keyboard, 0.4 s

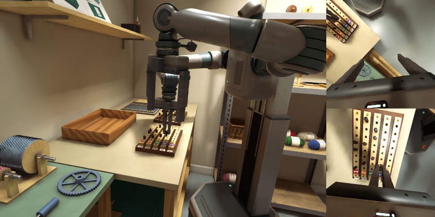R 37 364 914, 0 100 0, 97 0 -23, 11. L 12 163 572, 0 100 1, 64 0 -77, 128. Base. Camera 1229, 1 26 97, 100 -5 0

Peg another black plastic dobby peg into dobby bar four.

R> f18 x4
